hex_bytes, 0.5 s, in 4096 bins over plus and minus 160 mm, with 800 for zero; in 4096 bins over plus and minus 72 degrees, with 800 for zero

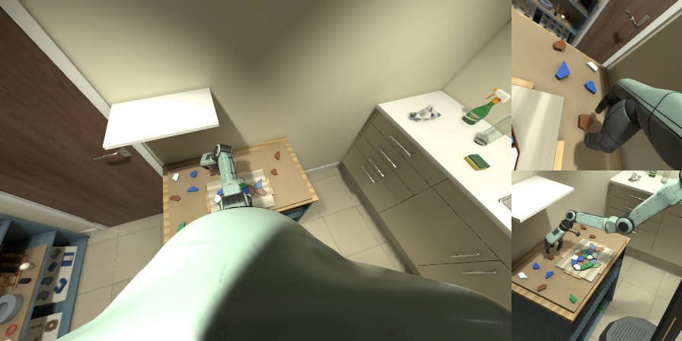R -268 902 570, 7 98 17, -98 3 21, 31, tips 19 22 148, 20 91 150, 7 52 89, -13 48 80. Base. Camera 986, 0 85 53, 100 0 0

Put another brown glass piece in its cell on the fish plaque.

7C989F8A87FD7EE87BBB5800800800800800800800800800800800800800800800
